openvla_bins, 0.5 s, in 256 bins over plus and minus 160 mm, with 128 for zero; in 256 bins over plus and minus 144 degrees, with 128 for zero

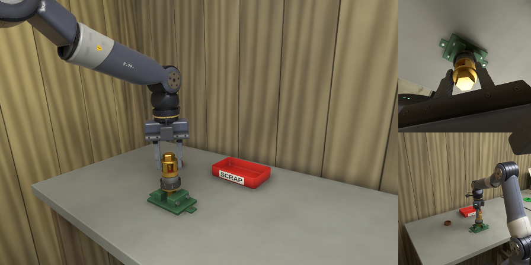R -81 85 671, 3 97 25, 99 -6 10, 44. Base. Camera 374, -3 -96 -27

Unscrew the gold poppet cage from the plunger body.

128 128 128 127 76 114 90 128 128 128
